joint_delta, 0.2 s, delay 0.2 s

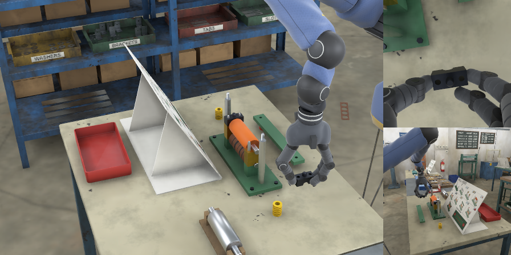R joints 124 15 -113 119 -63 22 34, 600 45 75, 1 -1 -100, -93 37 -1, 38, tips 0 -31 176, 15 36 179, -15 22 176. Torso joints 517. Base. Camera 1438 1013 1034, -39 -75 -54, -87 48 -3

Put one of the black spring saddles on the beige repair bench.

R465487483505519452514486t500510497i500485496m500500500
